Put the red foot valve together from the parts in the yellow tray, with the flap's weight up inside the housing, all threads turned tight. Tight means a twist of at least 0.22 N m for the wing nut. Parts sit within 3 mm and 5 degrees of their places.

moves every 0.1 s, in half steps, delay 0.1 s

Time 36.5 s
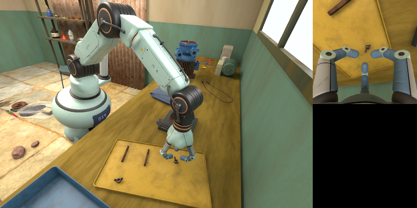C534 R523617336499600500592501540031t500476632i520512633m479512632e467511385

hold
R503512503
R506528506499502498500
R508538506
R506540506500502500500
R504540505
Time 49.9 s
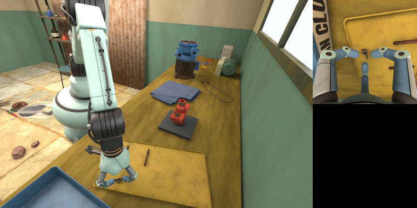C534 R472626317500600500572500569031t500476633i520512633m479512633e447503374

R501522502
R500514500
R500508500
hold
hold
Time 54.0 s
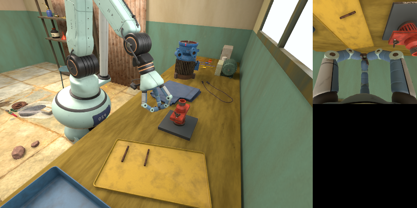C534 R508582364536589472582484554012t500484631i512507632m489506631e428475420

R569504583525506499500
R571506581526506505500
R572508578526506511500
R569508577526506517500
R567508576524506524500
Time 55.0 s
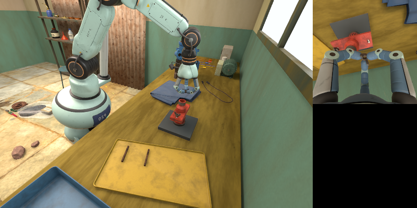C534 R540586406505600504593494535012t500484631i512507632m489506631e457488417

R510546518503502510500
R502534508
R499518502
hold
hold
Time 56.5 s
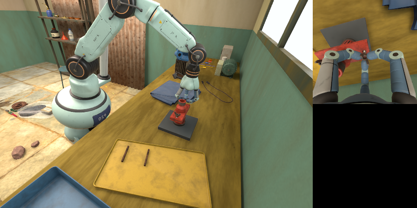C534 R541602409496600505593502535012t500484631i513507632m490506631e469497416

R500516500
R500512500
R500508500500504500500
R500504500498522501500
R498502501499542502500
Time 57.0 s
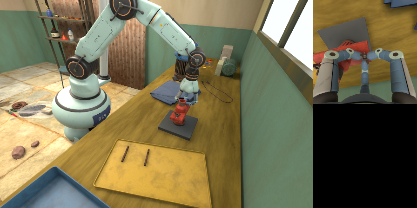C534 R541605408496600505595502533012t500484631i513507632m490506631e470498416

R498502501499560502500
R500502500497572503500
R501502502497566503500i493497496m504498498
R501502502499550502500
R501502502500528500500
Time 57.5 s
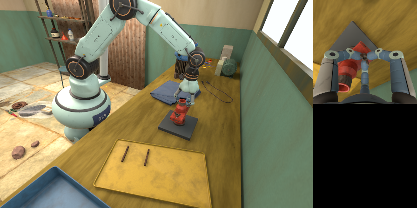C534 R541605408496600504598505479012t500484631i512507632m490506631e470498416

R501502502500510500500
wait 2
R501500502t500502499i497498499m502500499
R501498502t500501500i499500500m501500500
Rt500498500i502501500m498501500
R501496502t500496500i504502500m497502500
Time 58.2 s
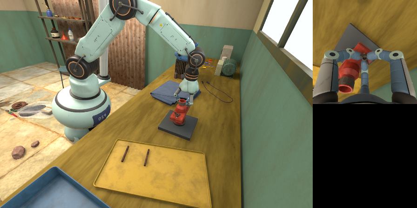C534 R541605408496600505595505471013t500484631i512507632m489506631e470498416

Rt500491501i508504500m491505500
Rt500491501i507504500m490506500
Rt500493501m493505501
Rt500500501m498502501
hold
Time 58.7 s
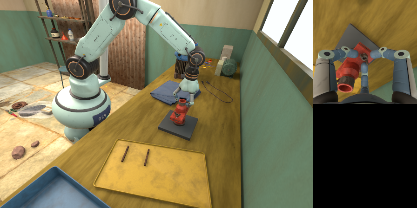C534 R541604409496600505596505471033t500474632i520512632m479511632e470498416

hold
R502490499
R502476499
R500456500
R499440498
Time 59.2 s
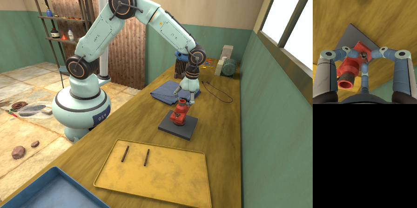C534 R542602409496600505596505471032t500476633i521512632m479512632e469497416

R501432496498500499500
R503434495
R504452493497500497500
R505474490495500497500
R504490493
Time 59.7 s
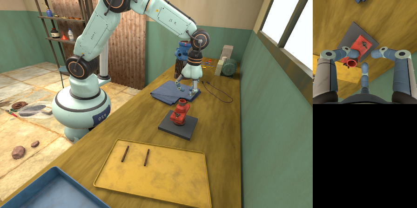C534 R542586407498600503596503471032t500476633i521512632m479512632e464492417

R501498498499500498500
hold
R500500500500500500500
hold
Ri500500501
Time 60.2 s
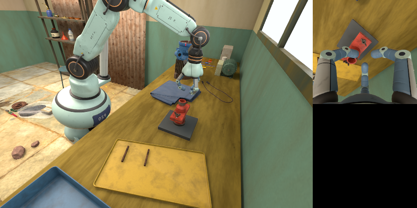C534 R542585406499600502596501471032t500476633i521512632m479512632e463492417

Rt500493505i506503506m494504506
Rt500478514i521512515m479512515
Rt500458515i534519515m466520515
Rt500457508i539522508m461522508
Rt500465500i528516501m472516501
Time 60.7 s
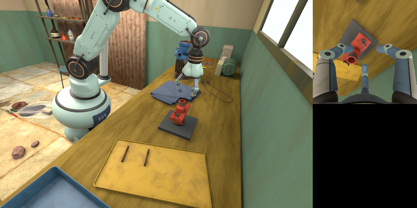C534 R543585406499600502596501471077t500453647i540523647m460523647e463492417

Ri517510497m482510497
Rt500492498i508505498
hold
Rt500505499i497499499m503498499
Rt500513503i488493504m513492504
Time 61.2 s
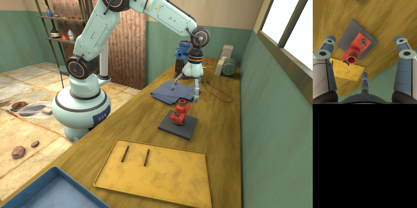C534 R543585406499600502596501471142t500418647i571541647m430540647e463492417

Rt500532507i478488506m522488506
Rt500532505i478488504m522488504
Rt500526502i478487502m522488502
Rt500515499i480488500m521488500
Rt500511498i483490498m517490498
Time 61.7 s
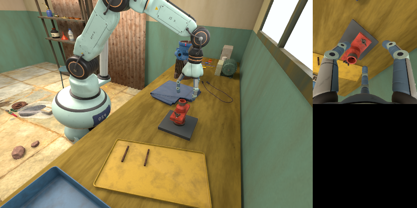C534 R543585406499600502596501471084t500454653i545527652m455526652e463492417

Rt500510497i487493497m513492497
Rt500512495i491495497m508495497
Ri493496497m506496497
Ri496497497
Rm502499498
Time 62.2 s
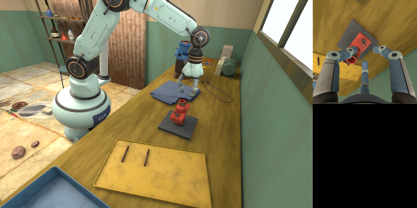C534 R543585406499600502596501471042t500472648i525515649m475515648e463492417

Ri499499499
Rt500499500
R502508499
R501518498
R501530498498500499500
R501536498
R503530497
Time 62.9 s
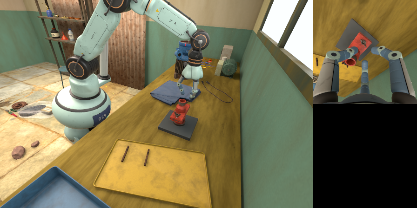C534 R543589406499600501596501471038t500473647i523513647m477513646e464493417

R501522498499500498500
R499512498
hold
hold
hold
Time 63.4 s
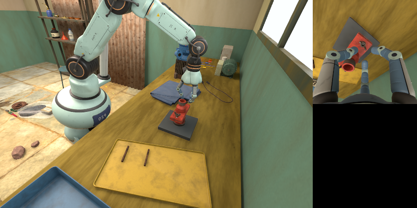C534 R543594405500600500596500471038t500472647i523513647m477513646e466494417

hold
R500508500500498500500
R499520498
R499528498
R501526502
R506518519500498500500
R512510534500496500500
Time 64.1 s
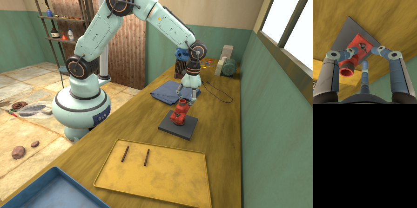C534 R543598405500600500596500472038t500472647i523513647m477513646e467495416

R526504532500494500500
R538500516500494500500
R539500490500496500500t500502499
R529500472500496500500
R510502464500494500500
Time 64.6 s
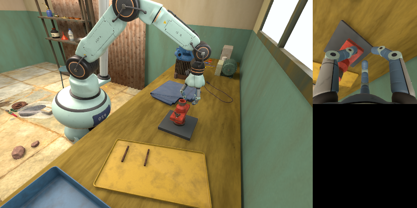C534 R550600410500600500597500476039t500470648i523513647m477513646e473500418

R488502462t500504499
R469500474499494498500
R460500491499494498500
R463500515500494500500
R475500535t500497501
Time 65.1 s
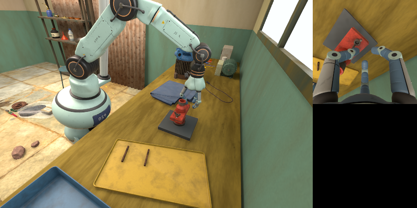C534 R547600403501600500598499481035t500476646i523513647m477513646e470498415

R496502543500496500500
R518500538500494500500t500496501
R534500523
R540502502500496500500t500499500
R534502481500494500500
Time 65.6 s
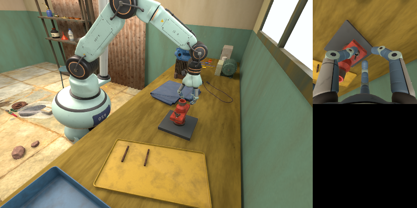C534 R547600411500600500599500485039t500471647i523513647m477513646e471498418

R521500466500494500500t500503499
R500500458t500504499
R478502463500496500500
R463502482500494500500t500501500
R459500504500494500500
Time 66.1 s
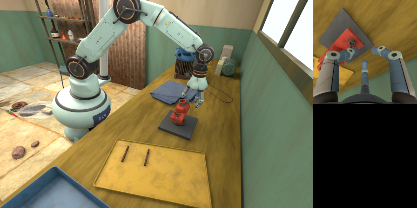C534 R550600404500600500599500489036t500475646i523513647m477513646e473501416

R468500526500494500500
R484500538500494500500t500498501
R506500540500496500500t500498501
R527500534500496500500t500498501
R538502514500496500500t500499500
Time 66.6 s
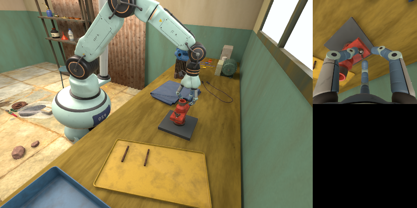C534 R544600410500600500600500494037t500473647i523513647m477513646e469496418

R539502492500494500500
R529500472500494500500
R511500461t500504499
R488502460499496498500
R468502472499494498500
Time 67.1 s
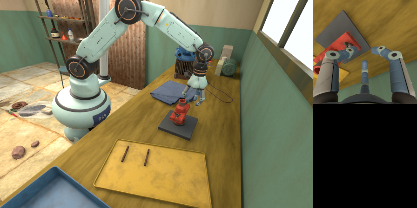C534 R552600408500600500600500499038t500472647i523513647m477513646e474502417

R461500495500494500500
R463500515500494500500
R476500532500494500500
R494500542t500498501
R518500538501496502500t500497501
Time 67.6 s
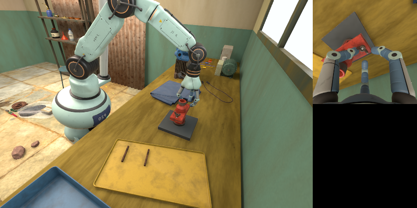C534 R544600407501600500600499504036t500475646i523513647m477513646e468496417

R535502525500494500500
R539502503500494500500
R534500481500496500500t500502499
R519500465500496500500
R501502456500494500500t500503499
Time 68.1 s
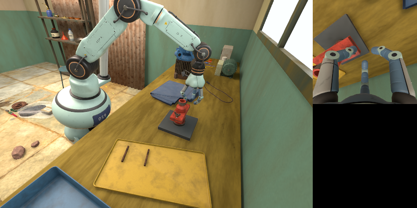C534 R551600412500600500600500508039t500471647i523513647m477513646e474501418

R479502465499494498500t500503499
R463500482499494498500
R460500506500494500500
R468500524t500498501
R486500538500496500500t500497501
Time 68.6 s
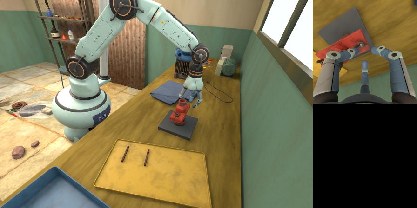C534 R546601406500600500599500513036t500476646i523513647m477513646e470498416

R507500544500494500500
R526500532t500498501
R538502514500496500500
R537502491500494500500
R529502472500494500500t500503499
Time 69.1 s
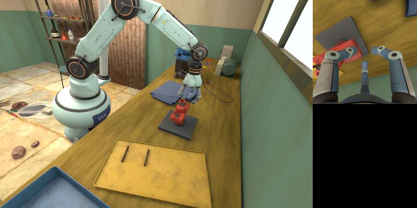C534 R548601413500600500598500517039t500470648i523513647m477513646e472499419

R511502459500496500500
R490502459500494500500t500503499
R469500474499494498500
R458500494499496498500
R465500515500496500500
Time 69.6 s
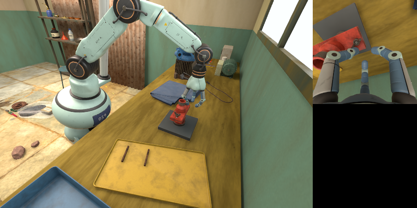C534 R549601406500600500598500522036t500476646i523513647m477513646e472500416

R476500530501494502500t500497501
R489500524
R495498510500498500500t500497501
R500490500500486500500
R499482496500470500500
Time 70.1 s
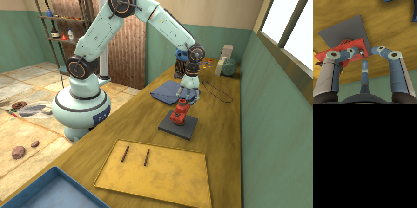C534 R543601410500600500597500526037t500473647i523513647m477513646e468496418

R496476499500464500500
R493476504500466500500
R495484506500480500500t500501499
hold
hold
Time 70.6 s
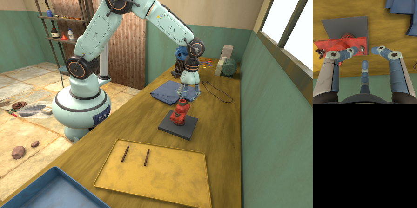C534 R542596410500600500586500550038t500472647i523513647m477513646e466494418

hold
hold
R499500498500484500500t500511500i490494500m510494500
R498500499498470501500
R496500499498466501500t500503500i498499499m502499499
R496500501500466500500t500508497i488493494m512493494
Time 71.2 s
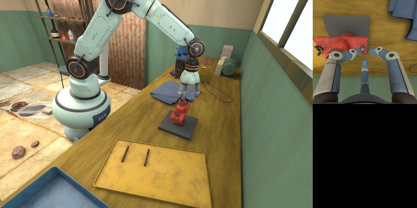C534 R542596410500600500580500560022t500481646i517509647m483510647e466494418

R498500499500466500500t500503500i498499500m503498500
R498500499500466500500t500510496i488493494m512493494
R496500499500468500500t500518490i478488485m521488485
R496498499500466500500t500502499i496498499m503498499
R496498499500466500500t500501501i497499500m503499500
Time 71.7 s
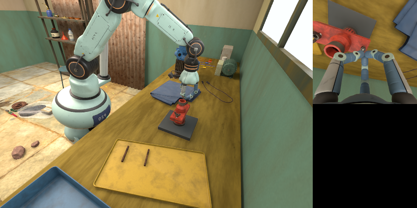C534 R541596410500600500557500582000t500492642i506503641m494503641e465493418

R498500499500466500500t500494503i506504504m494504504
R498500501500466500500t500495503i506504504m494504504
R498500501498470501500i506504503
R498506501496482501500m497502502
R498514501494498502500
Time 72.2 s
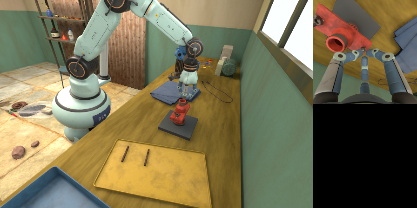C534 R540596410500600500529500596011t500486646i512506646m488506646e464493418

R501518502493512504500
R503518503491520505500
R503516503490526503500
R501514504490532501500
R501510502498534499500
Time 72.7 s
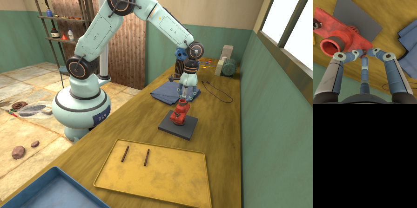C534 R540600410496600493539508592014t500485647i513507647m487507647e467495420

R502504499505536494500
R501500498508536493500
R502500499508536493500
R502500499507538496500
R502500499507538496500
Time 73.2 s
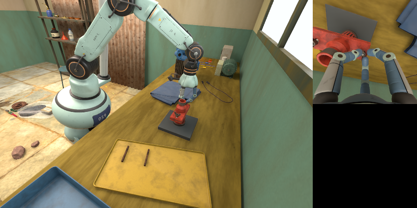C534 R541601410498600496567504574014t500484647i513507647m488509647e467495419

R502500499505536496500m498498500
R502500499502536499500
R502500499500536500500t500502499m497497500
R502500499500536500500t500503499m496496500
R502500499500538500500
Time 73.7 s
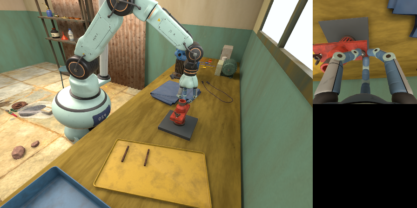C534 R541601410500600500589500546015t500483647i513507647m489510646e467495418

R502500499500538500500m495495500
R502500499500538500500t500504498m495494500
R502500499500536500500t500505498
R499500498500538500500t500506498m494493501
R499500498502538499500t500506498
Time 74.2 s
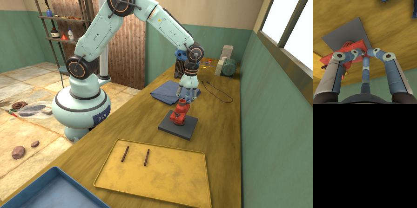C534 R542601410499600500599501514015t500483647i513507647m489510646e468495418

R499500498502538499500m493492501
R499500498500538500500t500506497
R499500498500538500500t500506497m493491500
R499500498500536500500t500506497m492490500
R499500498500536500500
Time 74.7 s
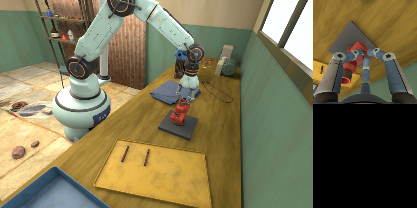C534 R542601410500600500598500479015t500484647i513507647m489511647e468495418

R499500498500538500500t500507497m491489500
R499500498496538501500
R500500500494538502500m491488500
R500500500492538502500t500508497m490488500
R501500502490536503500
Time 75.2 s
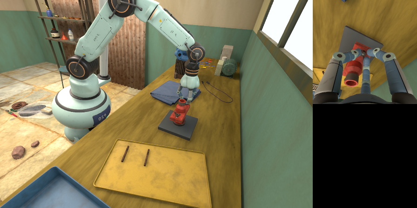C534 R542601409499600498585500447015t500483647i513507647m490512646e468496418

R499500502494522502500t500509497
R499500502498510499500t500510496
Rm489486501
Rm488485501
Rt500510496
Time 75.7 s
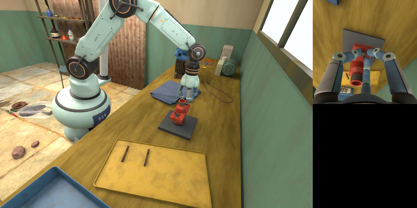C534 R542601409497600494575498434016t500484647i513507647m490512646e469496419

Rm488484500
Rm487483499
R500500500500498500500t500511495
R500500500502492499500m487482499
R498498501504484499500m486482499
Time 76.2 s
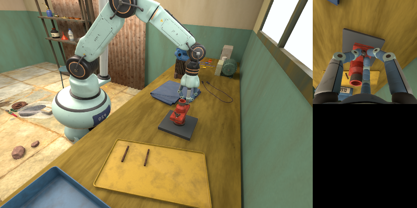C534 R542601409497600494577499436015t500484647i513507647m490512647e469496419

R498498501504478499500m486481499
R498496501506472498500t500511495m486480498
R496492501508470498500m486480498
R499476504506476498500t500511495
R500458506502486499500
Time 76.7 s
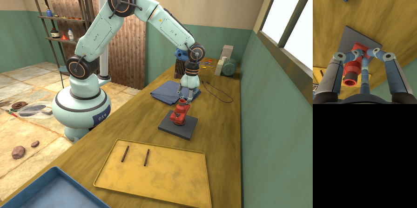C534 R543600410499600499590501456015t500485647i513507647m485508647e468496418

R500450508499494498500
R500462506t500499500m498491498
R503482503t500492503m509510501
R502496501t500492504m511514501
Rt500495503m508511501
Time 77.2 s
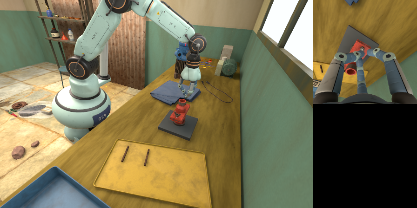C534 R543592411500600500592500460015t500489645i513507647m480499646e465493419

Rm505506500
Rt500499500
Rm501501500
hold
hold
R498490492t500494500i505503500m495503500
